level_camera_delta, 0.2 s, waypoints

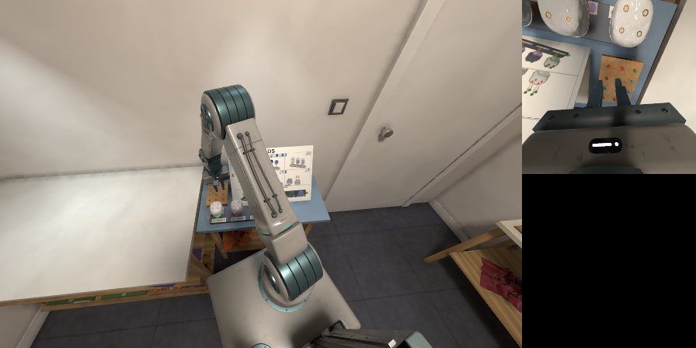R -205 697 516, 0 100 -1, -94 -1 -35, 22. Camera 816, 0 75 66, 100 0 0

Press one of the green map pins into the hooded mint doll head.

R466543516500528500500
